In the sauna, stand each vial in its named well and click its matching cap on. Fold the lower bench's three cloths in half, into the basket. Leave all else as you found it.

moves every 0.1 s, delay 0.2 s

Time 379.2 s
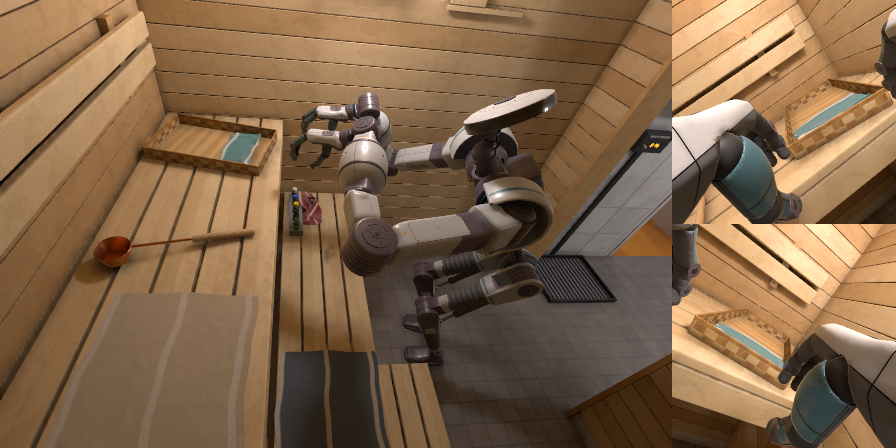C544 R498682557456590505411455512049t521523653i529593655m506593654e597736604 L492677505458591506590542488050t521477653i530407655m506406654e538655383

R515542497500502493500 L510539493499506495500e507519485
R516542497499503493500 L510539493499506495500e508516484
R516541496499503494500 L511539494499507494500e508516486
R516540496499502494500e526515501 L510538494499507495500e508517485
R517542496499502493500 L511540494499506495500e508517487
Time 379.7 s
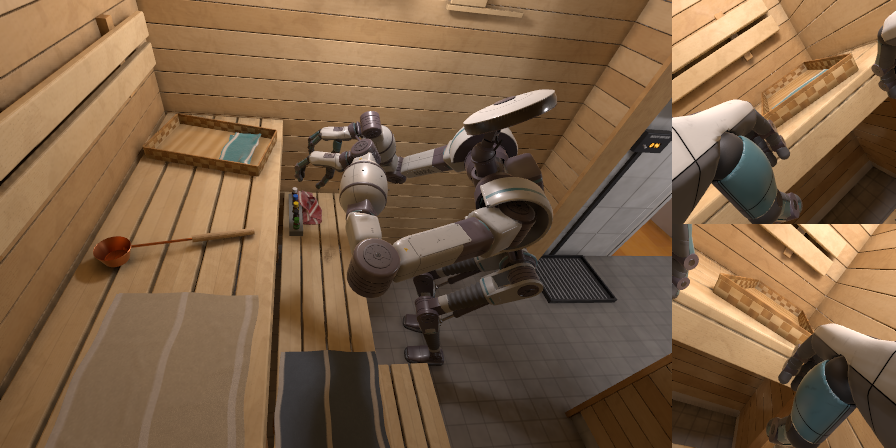C544 R507704555466594506407466517049t521523653i529593655m506593654e609746603 L498698501467594508591534477050t521477653i530407655m506406654e542665375

R517541498499502494500 L510539495499506495500
R518542498499503494500 L510540497499507495500
R518541498499503494500 L509539498499508495500
R519540498499502494500 L508539499498508496500e507515491
R520540498499502494500 L508540500498508496500e506513493
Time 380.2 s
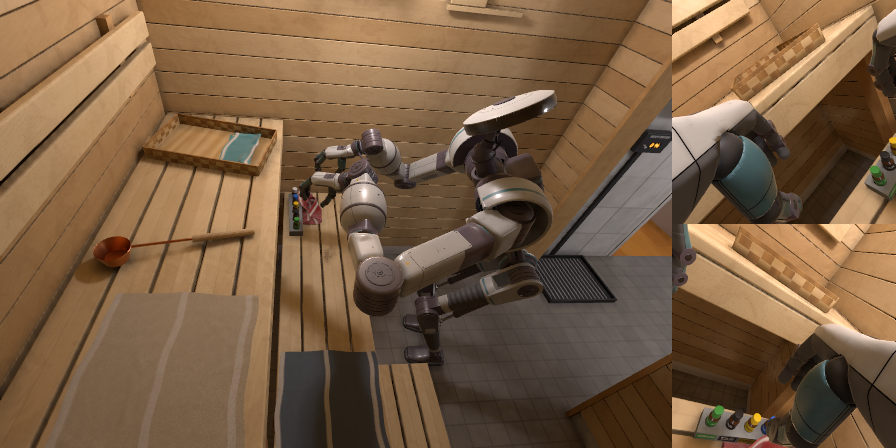C544 R516726554477597505405476521049t521523653i529593655m506593654e624754603 L504718499476597509590525465050t521477653i530407655m506406654e546675368

R520540499499502495500 L509540502498509496500e506515494
R520540499499503495500 L509541502499509496500e506516496
R520540500499503495500 L508540502499509497500e505514497
R521540499499502494500 L507540502499509497500
R521540499498502494500 L508540503498509496500
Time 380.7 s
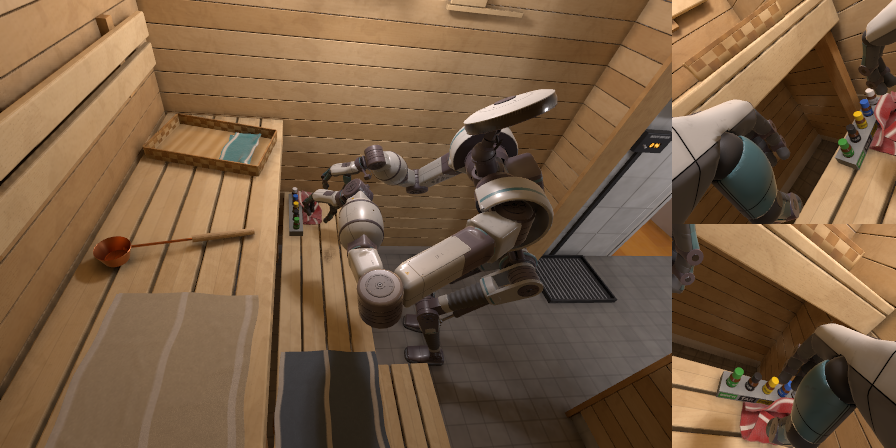C544 R527746553486599504404485526049t521523653i529593655m506593654e640759602 L509739500484598508585518451050t521477653i530407655m506406654e549683366

R520539499498502495500 L508539503498509496500
R517535499499502496500e525504500 L507534503499508497500e501510501
R514528499499502496500e519502501 L506528502499506498500e501507501
R510520499 L504520501499504498500e501506500
R507514500500501498500 L503513501500503499500e501504501
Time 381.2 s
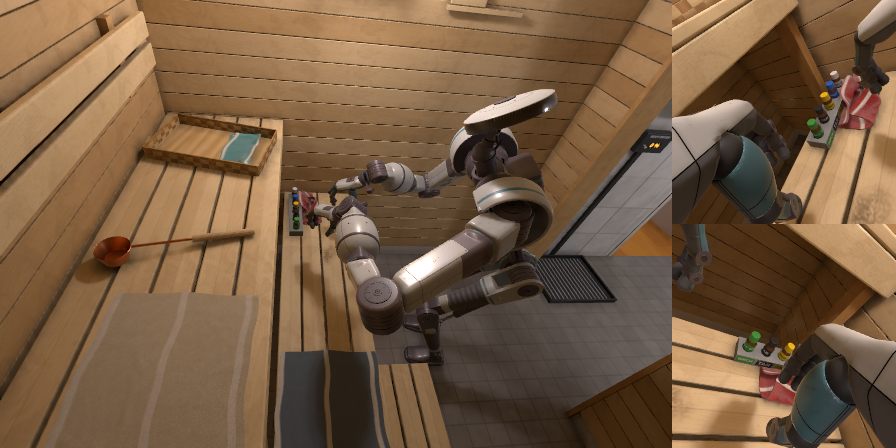C544 R537766552495600502405494530049t521523653i529593655m506593654e654762601 L513758501491599507578512438050t521477653i530407655m506406654e550689367

R504508500 L502507500500502499500e500501500
hold
hold
hold
R496500504
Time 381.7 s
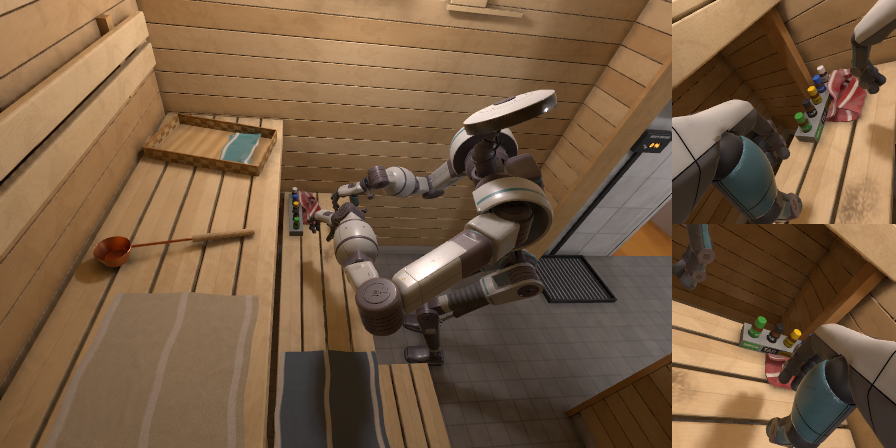C544 R540771552497600501405497531049t521523653i529593655m506593654e657762601 L514763501493600506575510435050t521477653i530407655m506406654e550690367

R491501509
R484502516500501500500
R480503521500502500500
R476503524
R475503526500502500500
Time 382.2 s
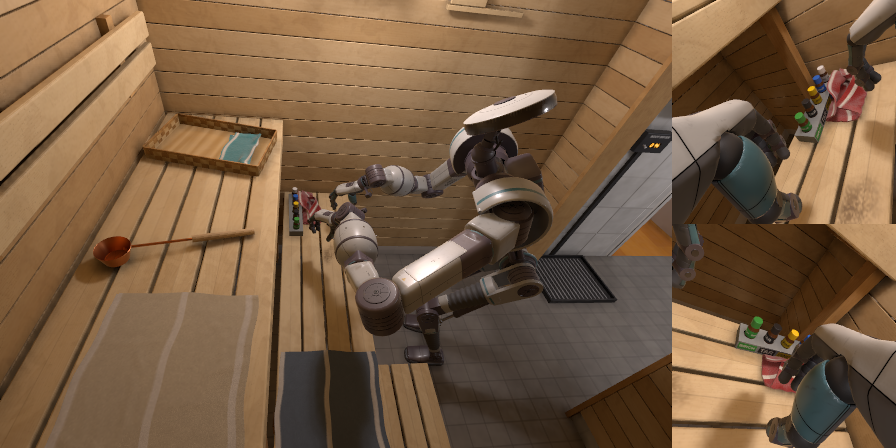C544 R535771557497600501405497532049t521523653i529593655m506593654e654761602 L514763501493600506575510435050t521477653i530407655m506406654e550690367

R474503526500502500500
R474503526500502500500
R474503525500502500500
R475504525500502500500
R476507524500502500500
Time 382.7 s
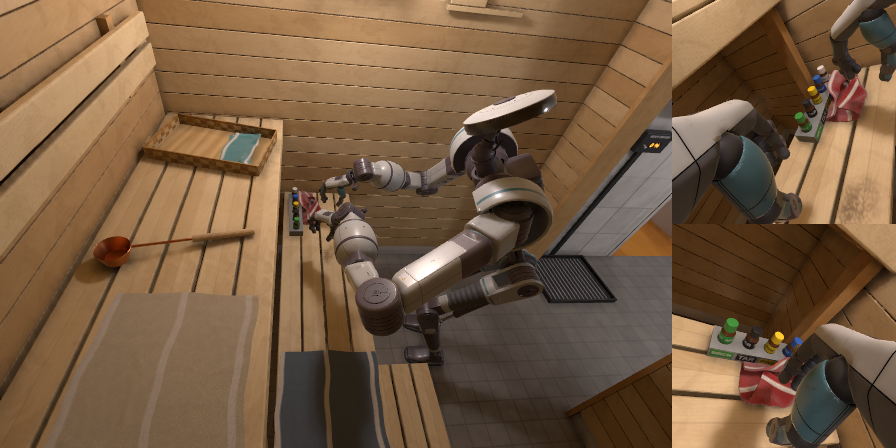C544 R522773570498600501406498535049t521523653i529593655m506593654e647759604 L514763501493600506575510435050t521477653i530407655m506406654e550690367

R478511523
R480516520500501500500
R483521517
R487524513e498499500
R490522510500500500500
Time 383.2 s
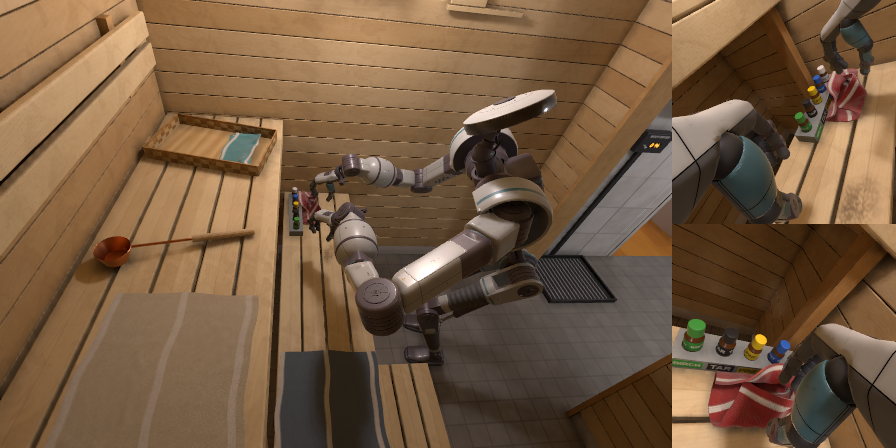C544 R511779581500600500407499537049t521523653i529593655m506593654e642758604 L514763501493600506575510435050t521477653i530407655m506406654e550690367

R494515507
R496509503
R498504501
R500501500500500500500
hold
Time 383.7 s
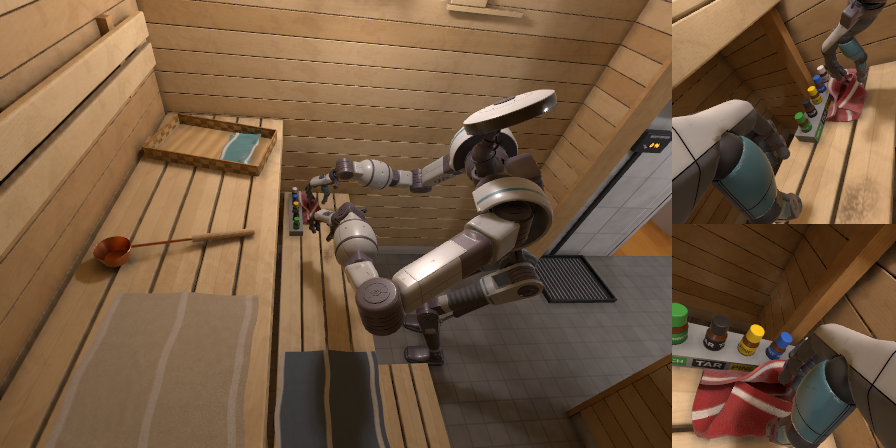C544 R507787585500600500407500537049t521523653i529593655m506593654e641758604 L514763501493600506575510435050t521477653i530407655m506406654e550690367

R500500500
R500501500
R500503500
R500507500
R500511501
R500514501
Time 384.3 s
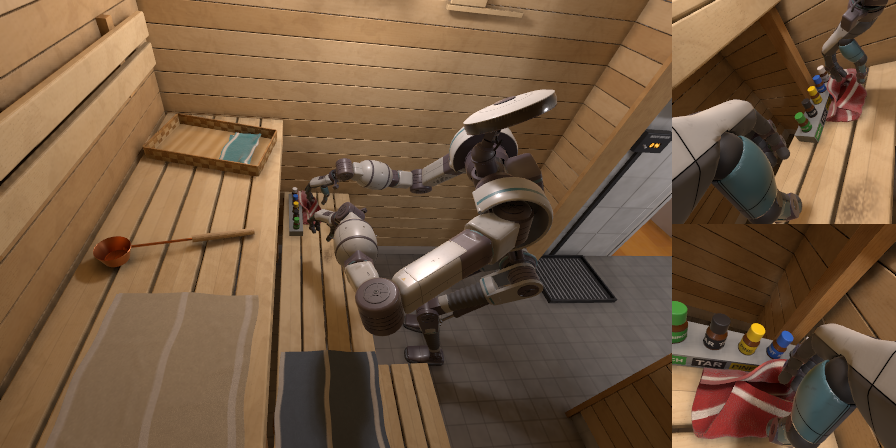C544 R507788585500600500407500537049t521523653i529593655m506593654e642758604 L514763501493600506575510435050t521477653i530407655m506406654e550690367

R500515501
R500515500
R501514500
R502514500
R502511500
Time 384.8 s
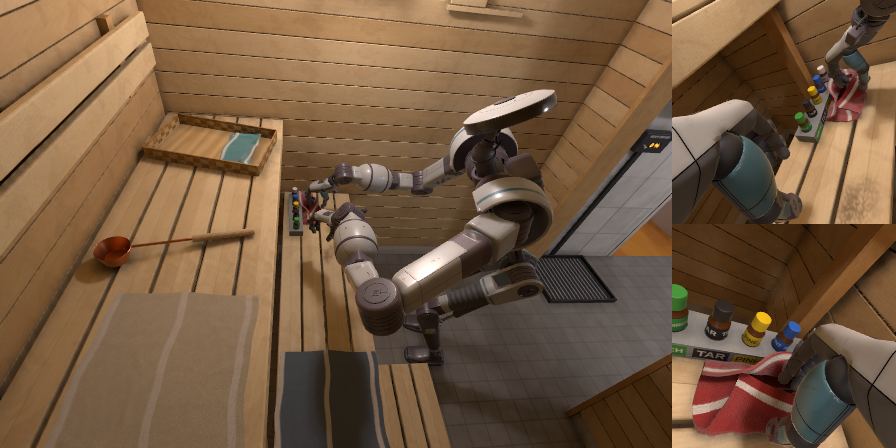C544 R507796586500600500407500537049t521523653i529593655m506593654e643760602 L514763501493600506575510435050t521477653i530407655m506406654e550690367

R501507500
hold
hold
hold
hold
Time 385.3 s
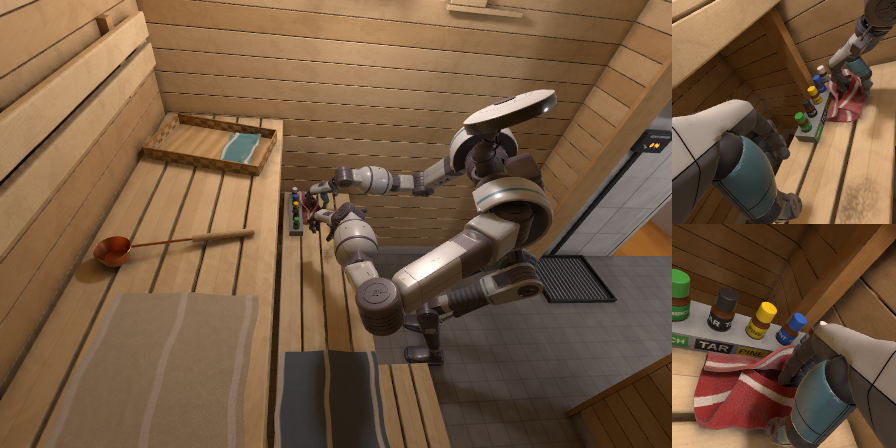C544 R507799586500600500407500537049t521523653i529593655m506593654e644760602 L514763501493600506575510435050t521477653i530407655m506406654e550690367

Rt500504500i500496500m500497500
Rt500506500i500495500m500495500
Ri500495500m500495500
Rt500504500i500495500m500495500
Rt500503500i500495500m500495500
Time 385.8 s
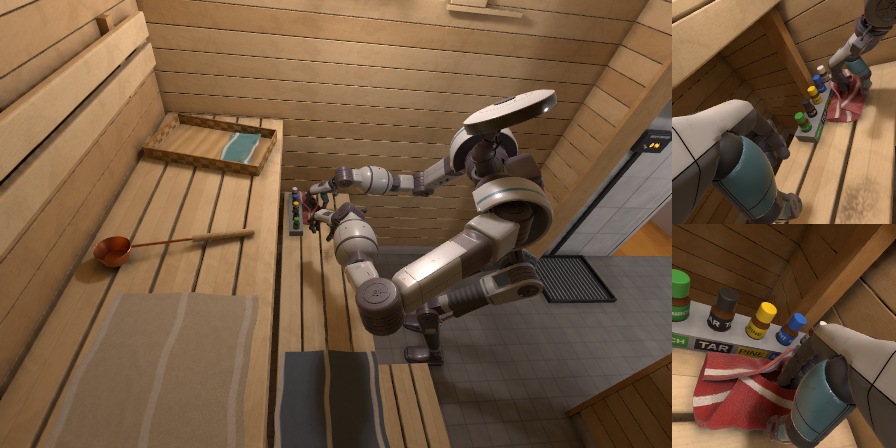C544 R507799586500600500407500537040t521528653i529588655m506589654e644760602 L514763501493600506575510435050t521477653i530407655m506406654e550690367

Rt500503500i500494500m500495500
Rt500503500i500494500m500495500
Rt500504500i500494500m500495500
Rt500504500i500494500m500495500
Rt500504500i500494500m500495500
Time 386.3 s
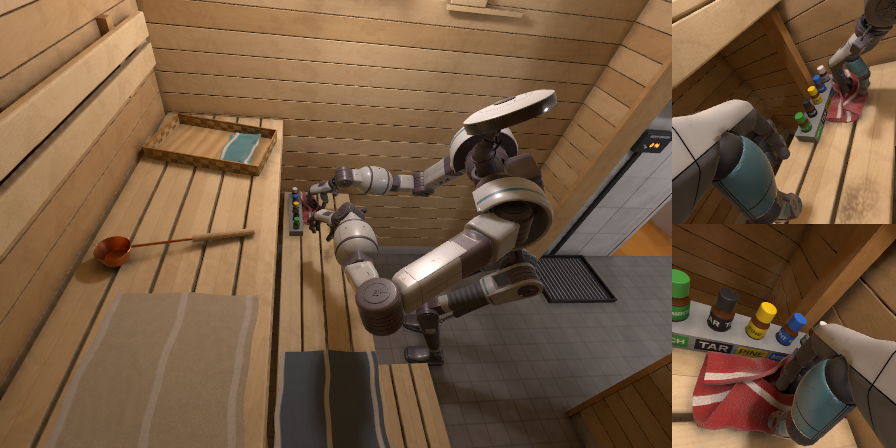C544 R507799586500600500407500537028t521532653i529580655m506581654e644760602 L514763501493600506575510435050t521477653i530407655m506406654e550690367

Rt500504500i500494500m500495500
Rt500504500i500494500m500495500
Rt500504500i500494500m500495500
Rt500504500i500494500m500495500
Rt500504500i500493500m500495500
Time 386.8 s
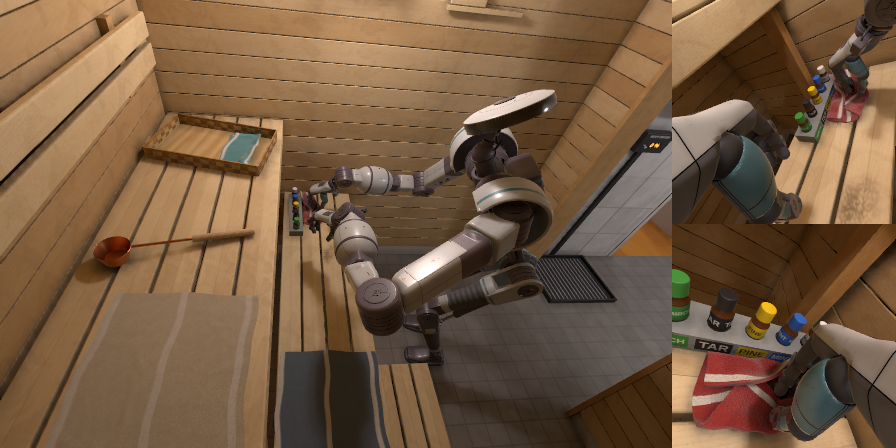C544 R507799586500600500407500537013t522538653i529571655m506573655e644760602 L514763501493600506575510435050t521477653i530407655m506406654e550690367

Rt500505500i500493499m500495500
Rt500505500i500493499m500495500
Rt500505500m500495500
Rt500505500m500494500
Rt500506500m500495500
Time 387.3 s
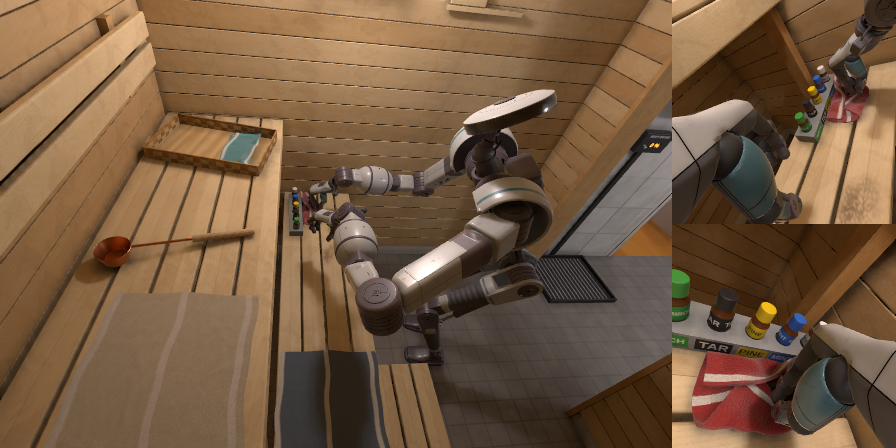C544 R507799586500600500407500537000t522544653i529562655m506566655e644760602 L514763501493600506575510435050t521477653i530407655m506406654e550690367

Rt500506500
Rt500507499
Rt500509499
Rt500506498i500498499m500496498
Rt501510497i500495498m500495497
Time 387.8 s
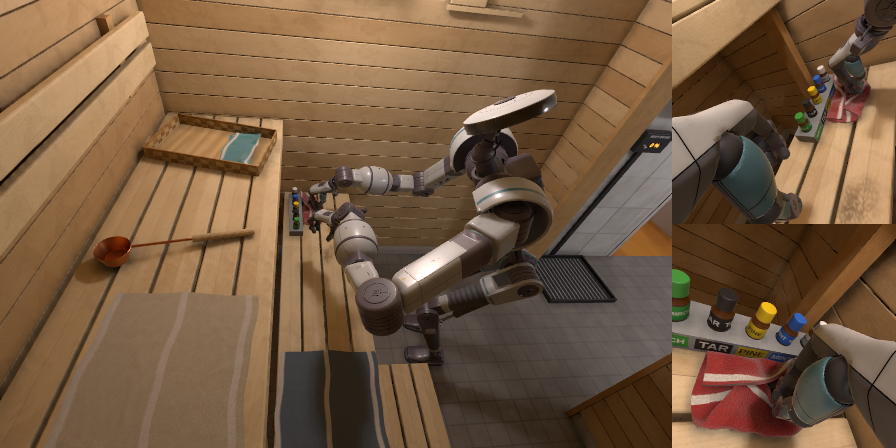C544 R507799586500600500407500537000t521547654i530562655m506563656e644760602 L514763501493600506575510435050t521477653i530407655m506406654e550690367

Rt501513496i500493498m501494497
Rt501514496i500493498m501494497
hold
hold
hold
hold
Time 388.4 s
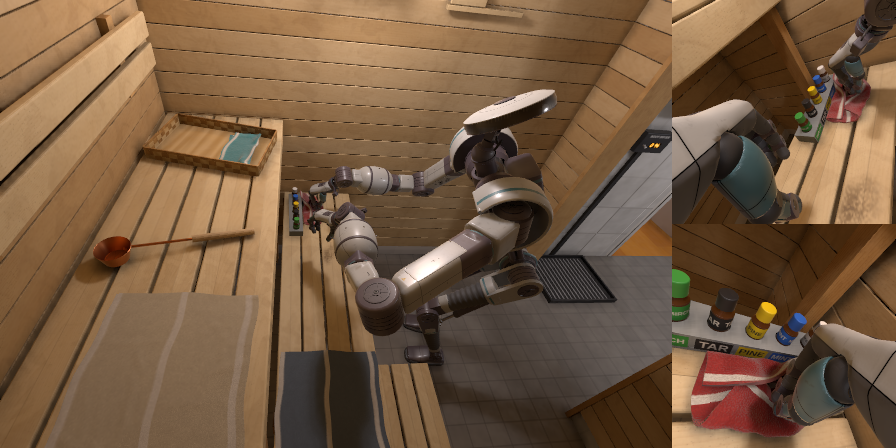C544 R507799586500600500407500537000t521548654i530560654m506563656e644760602 L514763501493600506575510435050t521477653i530407655m506406654e550690367

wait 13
R501498500
R502496499
R505492497
R507489495
R508488494
R509489494
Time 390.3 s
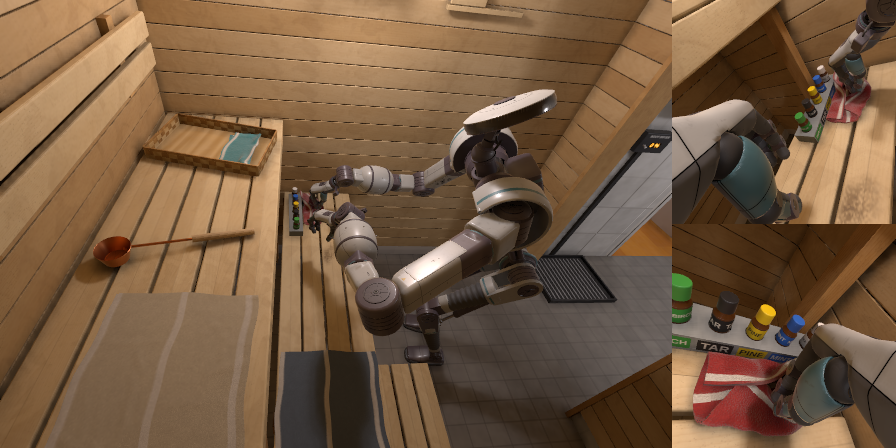C544 R509796585500600500407500537000t521548654i530560654m506563656e645760602 L514763501493600506575510435050t521477653i530407655m506406654e550690367

R510491493500499500500
R511492492500498500500
R511493491500497500500
R512493491
R512494491499498499500
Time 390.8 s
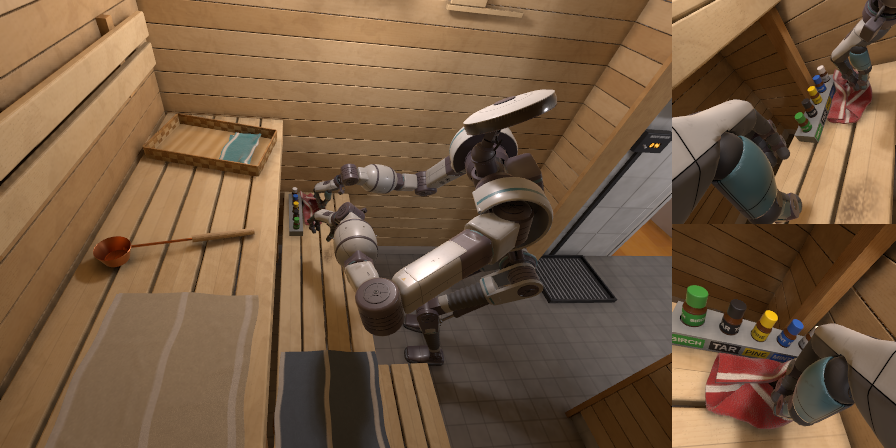C544 R514791581499600500406499535000t521548654i530560654m506563656e649760603 L514763501493600506575510435050t521477653i530407655m506406654e550690367

R511494491499498499500
R509494493500498500500
R508496495
R504498497
hold
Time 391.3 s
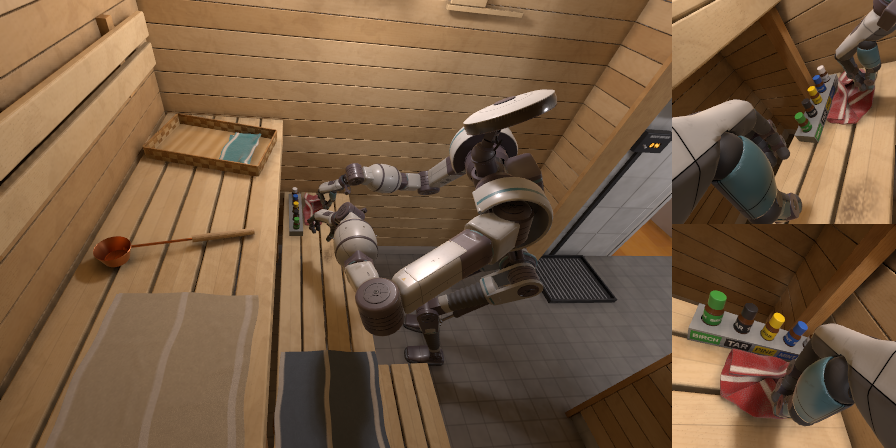C544 R520788577500600500405499532000t521548654i530560654m506563656e653759604 L514763501493600506575510435050t521477653i530407655m506406654e550690367

hold
hold
hold
R501497498500499500500 L500500497
R501493495e497497503 L501500494
R500488491500499500500 L502500488500499500500
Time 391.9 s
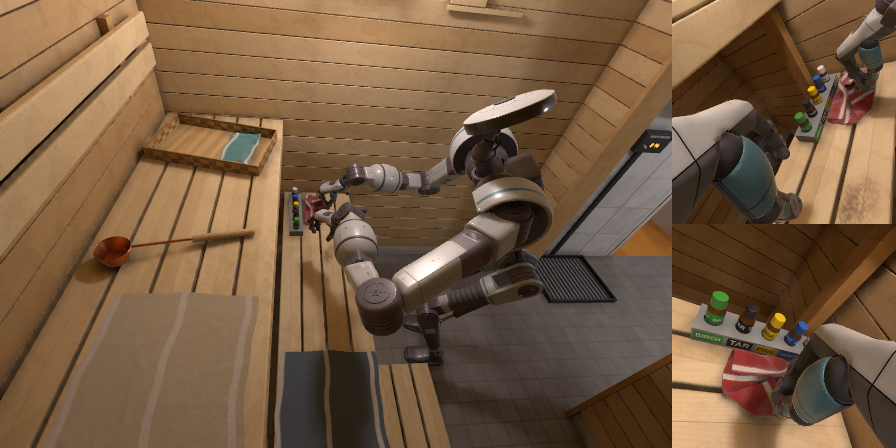C544 R520788576500600500405500532000t521548654i530560654m506563656e653759604 L514763501493600506575510435050t521477653i530407655m506406654e550690367

R500484488500499500500 L503500483
R501482486500498499500 L504500480
R501481485 L504500480500499500500
R500481486500498500500 L503500481
R500482486 L503500481500499500500e511494484
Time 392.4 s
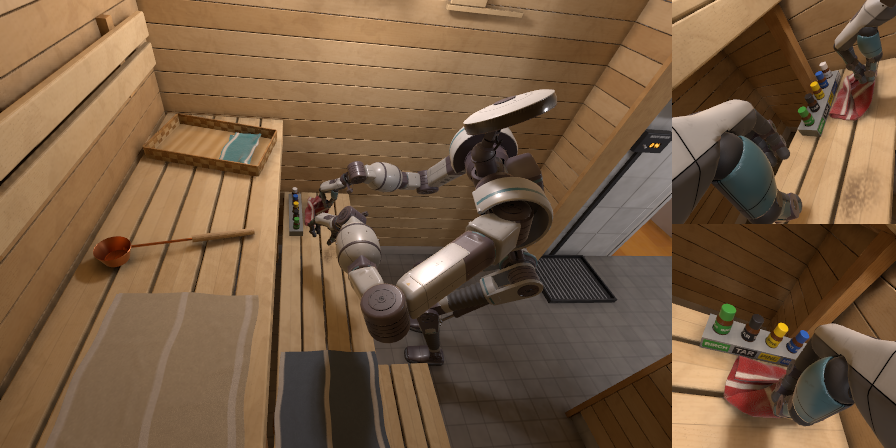C544 R520781571500600500404500530000t521548654i530560654m506563656e649759604 L515763493492600506576510436050t521477653i530407655m506406654e555689359

R500482486500498500500 L503500481
R500482485 L503500481500499500500
R500483484500498499500 L504500481
R499484484 L504500481
R499484483500498500500 L504500481
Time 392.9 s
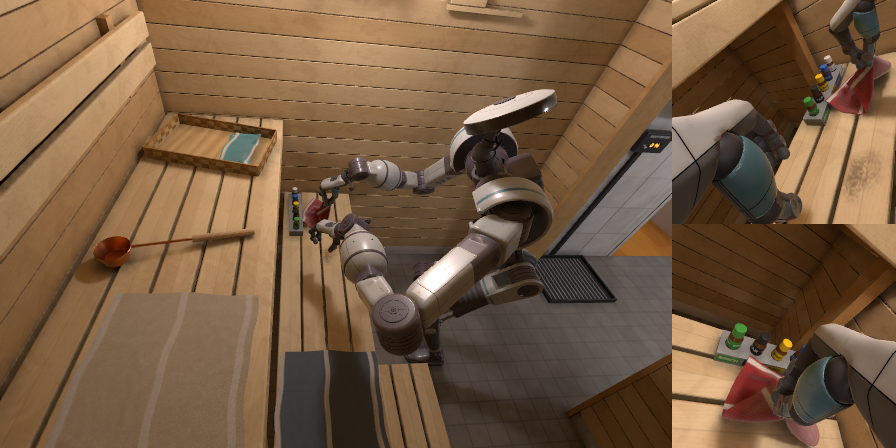C544 R520772564500600500404500527000t521548654i530560654m506563656e643759603 L517763484492599506577510437050t521477653i530407655m506406654e561687351

R498485483 L504500481500499501500
R498486482500498500500 L504500481501499501500e515494484
R498487481500498500500 L504500481
R497487481500498501500 L503500480
R497487481 L504501480500500500500
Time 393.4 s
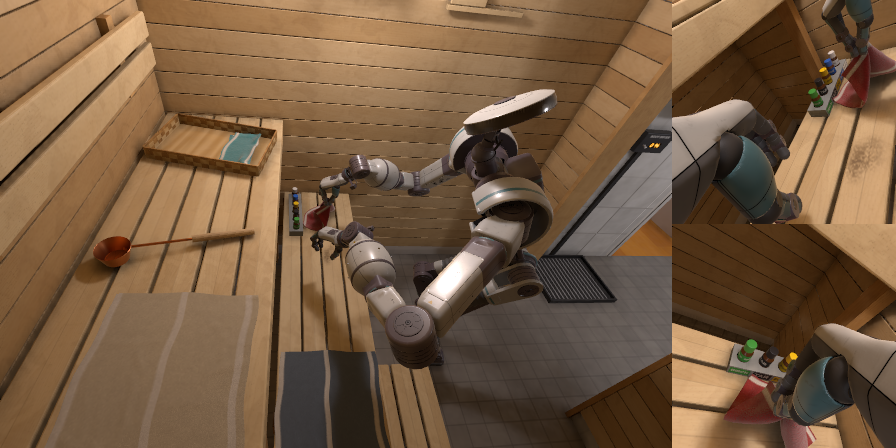C544 R519764555500600500403500524000t521548654i530560654m506563656e636760599 L519763474491599507577512438050t521477653i530407655m506406654e569685343

R497488481500498500500 L505500481501499501500
R497487481500498500500e483499494 L505500481
R497487481500498500500 L504500481
R497487481500498501500 L504500481500500501500
R497488481500498501500 L504500480
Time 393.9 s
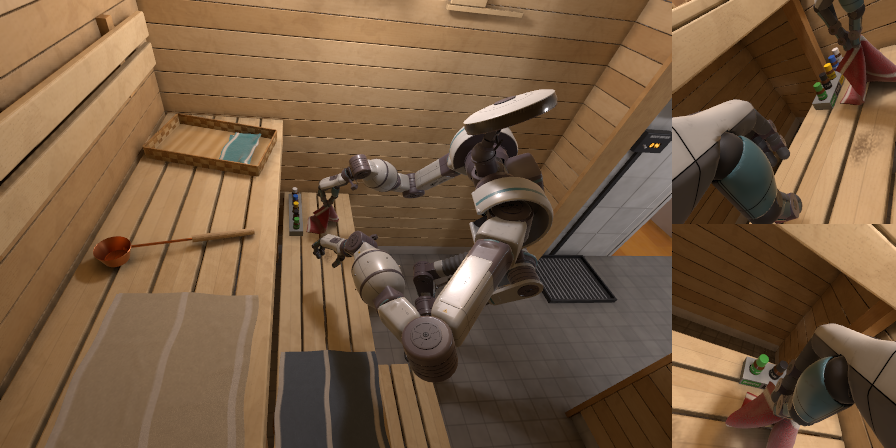C544 R518757545499600500402499521000t521548654i530560654m506563656e627760595 L521763464490599508578513439050t521477653i530407655m506406654e578683335

R496488480 L504500481501500501500
R496488480500498500500 L504500481
R495488481500498500500 L504501481e517492488
R494489481500498501500 L503500481501499500500e517492489
R493490481500498501500 L503500481e518493489
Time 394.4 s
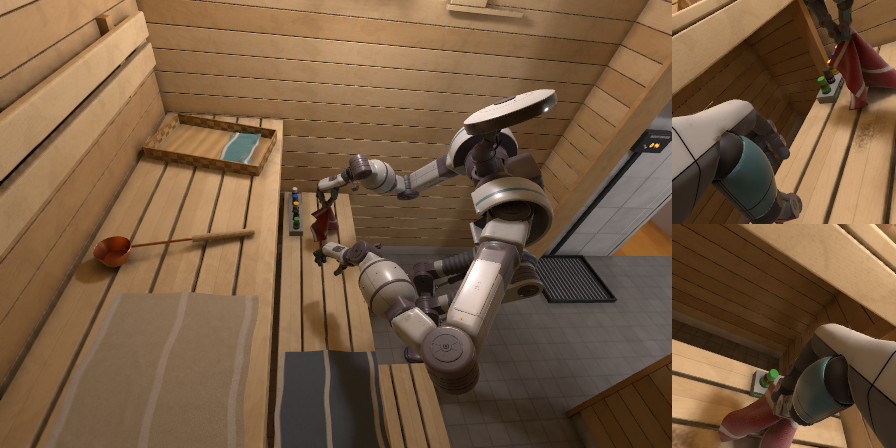C544 R516751535498600501402498517000t521548654i530560654m506563656e619760590 L523763454488599509578515439050t521477653i530407655m506406654e587681328

R492491482500498500500 L503500480501499501500e519493489
R491491481500497500500 L503500481500499501500
R490492481500497501500 L503500480500498501500
R489493481 L504500481
R489493481500498501500 L504500481501499501500
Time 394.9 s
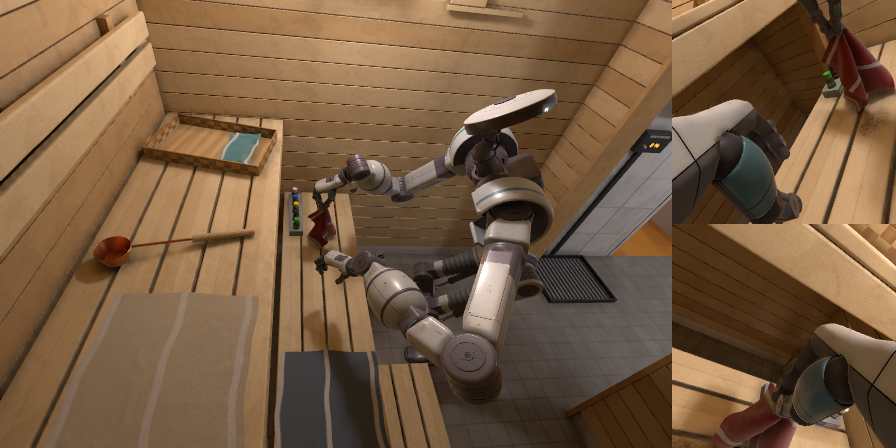C544 R512746525497600501401497513000t521548654i530560654m506563656e610759583 L524763444487599510579516440050t521477653i530407655m506406654e597677322

R489493481500498501500 L503500481501499501500
R489493481500498501500 L503501481501499501500
R489493481500498501500 L503500480
R489492481500497501500 L503500480501499501500
R489493482500497501500e485494491 L502500481
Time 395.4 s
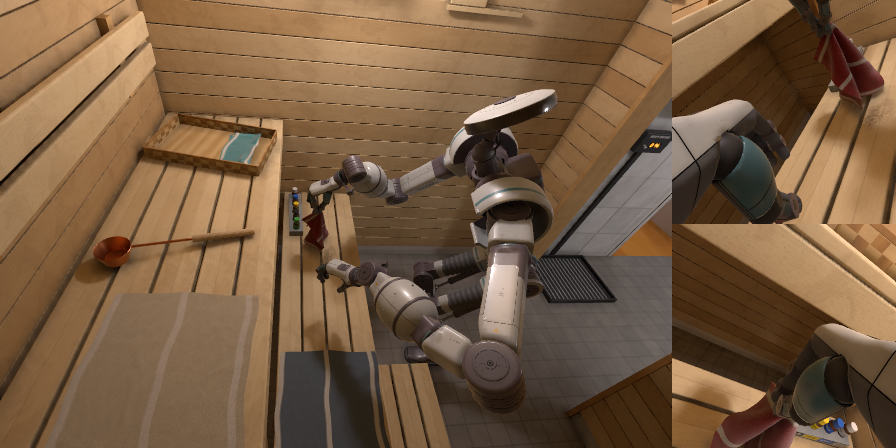C544 R506742516495600501401495510000t521548654i530560654m506563656e601758576 L526763434485598511579518442050t521477653i530407655m506406654e607674318

R491495486 L502500485500499501500
R494496491 L501500491500499500500
R497499496 L501500496
hold
R500500500 L500500500
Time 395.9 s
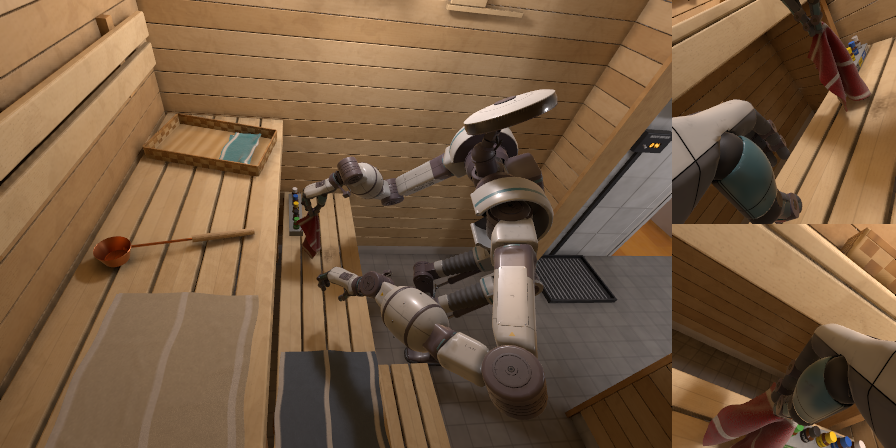C544 R501739508494600501400494507000t521548654i530560654m506563656e596756572 L527763427484598511580520444050t521477653i530407655m506406654e613672315

hold
hold
hold
hold
hold
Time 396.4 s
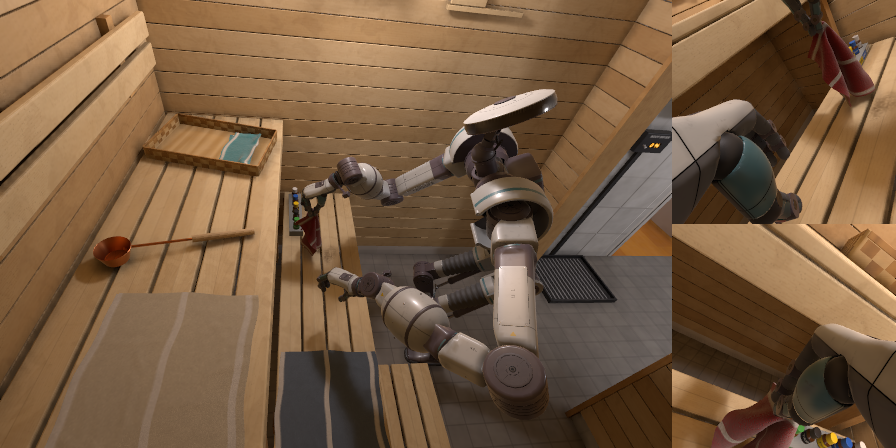C544 R501739508494600501400494507000t521548654i530560654m506563656e596756572 L527763427484598511580519444050t521477653i530407655m506406654e613672315

hold
hold
hold
hold
hold
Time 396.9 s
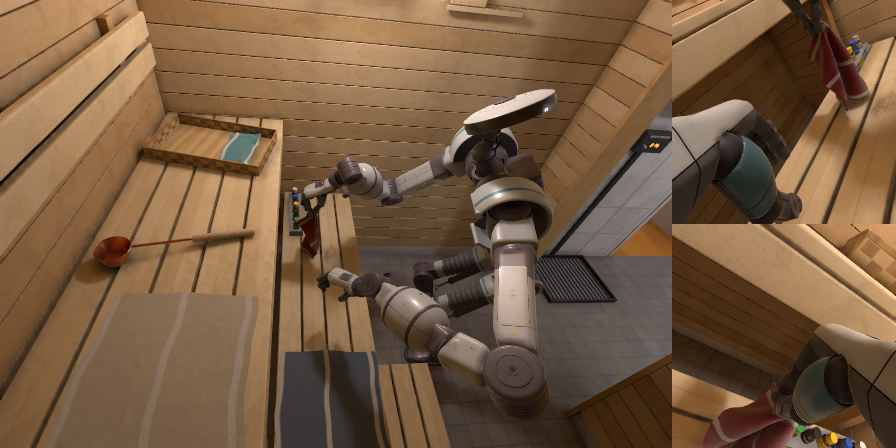C544 R501739508494600501400494507000t521548654i530560654m506563656e596756572 L527763427484598511580519444050t521477653i530407655m506406654e613672315

hold
hold
hold
hold
hold
